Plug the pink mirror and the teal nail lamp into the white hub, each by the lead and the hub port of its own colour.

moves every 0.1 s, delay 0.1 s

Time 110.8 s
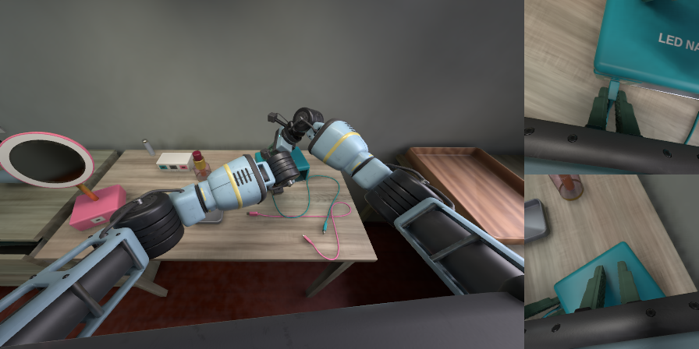C547 R501610375441579518518491598018e567573297 L505627348490590543597500523012e444576285 E495547

R502514499498500498500 L501500498
R501510499 L502500497499500500500
R501509498499499498500
hold
R501509498500500498500
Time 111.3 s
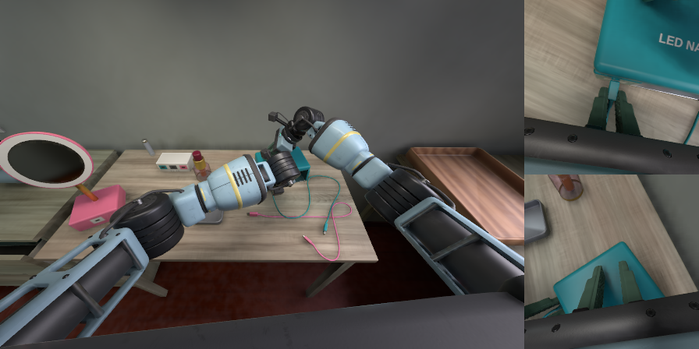C548 R501610374440578517518492598021e568573296 L505627347490590543597500523012e444576284 E495547

hold
hold
R500500500500500500500 L500500500500500500500
hold
hold
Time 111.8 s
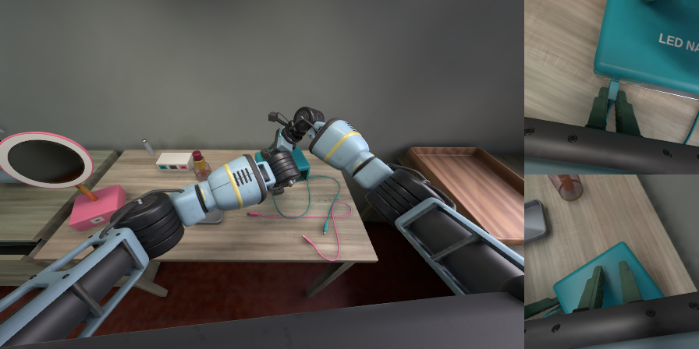C548 R501610374440578517518492598022e568573296 L505626347490590543597500523012e444576284 E495547

hold
R500500500500500500524 L500500500500500500514
hold
hold
hold
hold
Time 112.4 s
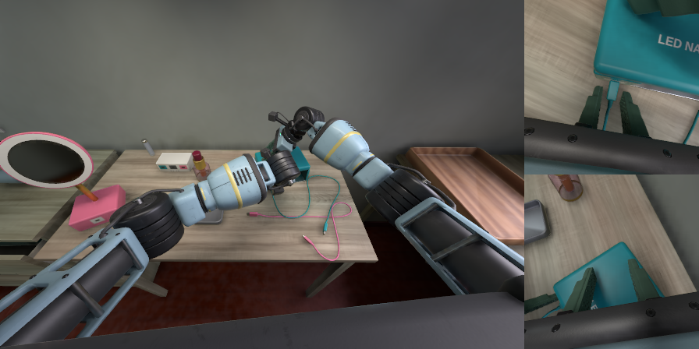C548 R501610374440578518518492598046e568573296 L505626347490590543597500523026e444576284 E495547

R502495499500500499500 L501497497
R504487497 L502492493
R512482487504495495500 L500482490500501499500
R522484474509490489500 L497473487500501498500
R529493462513485484500 L488467484501501495500
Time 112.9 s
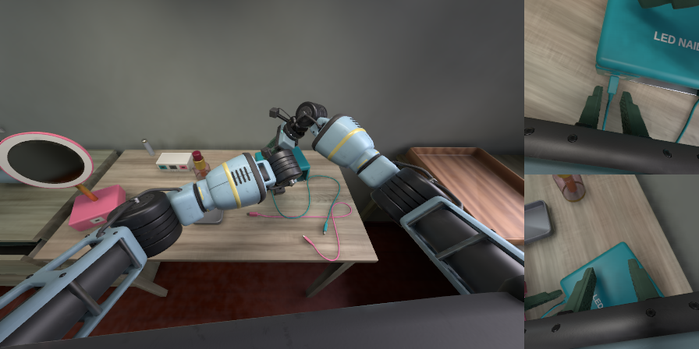C548 R505604370444581518513487598046e577572295 L505621344491590543597499522026e440574285 E495547

R531504453514482480500 L478466481501502492500
R530511449514479478500 L469467481502503489500
R529514449513478478500 L465469481503504488500
R530515449511477478500 L463472481503503487500
R530514449509477478500 L463473481502503487500
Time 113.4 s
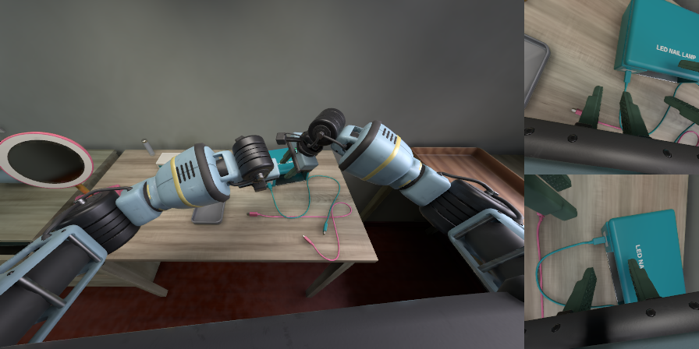C548 R521607345470592526470465589046e599573286 L491602334510588547597480517026e413575282 E495547

R529514448508477477500 L463472482502504486500
R528514448507477477500 L463472482503504486500
R528514449506477476500 L463472482503503486500
R529513449505477476500 L463472483503503487500
R527514452503478477500 L467474485503503488500
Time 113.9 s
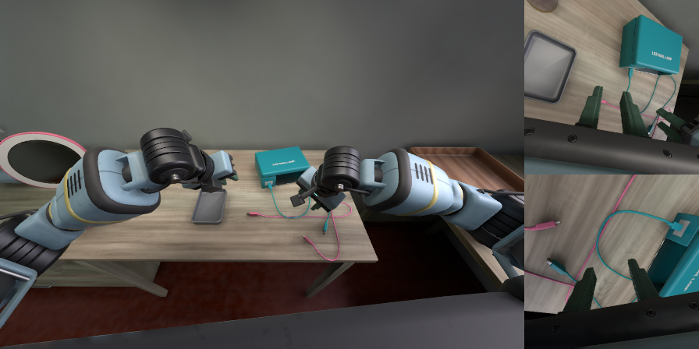C548 R537615315501594533421481558046e611570279 L469585324536578551588454508026e385575267 E495547

R525515457502480479500 L472477487502502490500
R519515472501486485500 L480483491501501492500
R511515488500492492500 L488489495501501495500
R504511498 L495495498
R501505500
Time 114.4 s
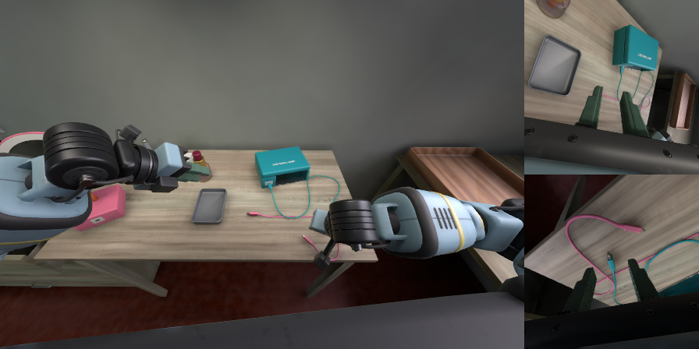C548 R545622302515592537408500538046e614572276 L459577319547571552582443504026e374573256 E495547

hold
hold
R502506504500500500476
R503512508
R504518510
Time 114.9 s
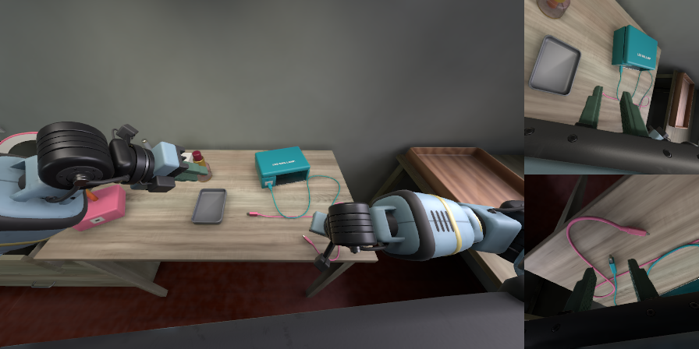C548 R546625304515592537408500538025e614572275 L459577319547571552582443504026e374573256 E495547

R504520510
R503517508
R502512505500501500500
R501507502
R500502501500500500500
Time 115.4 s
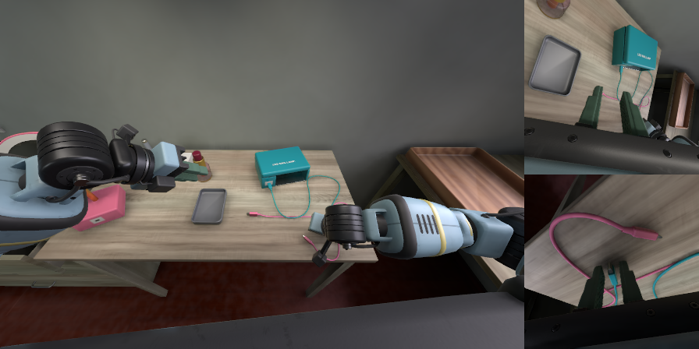C547 R548632307515592536408500539022e614574274 L459577319547571552582443504026e374573256 E495547

hold
hold
R499501499
R499500498
R499499498
R499499498
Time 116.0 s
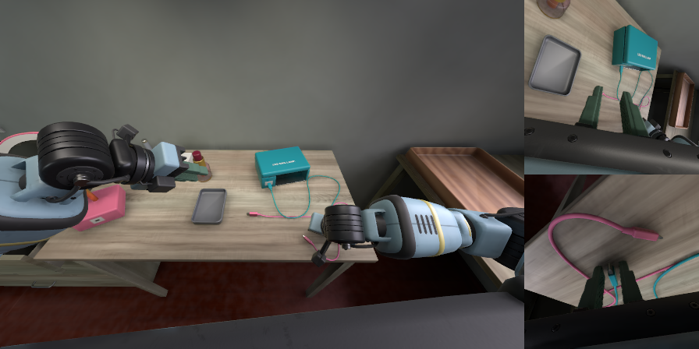C548 R547632307515592536408500539022e614574274 L459577319547571552582443504026e374573256 E495547

hold
hold
R500500500500500500478
hold
hold
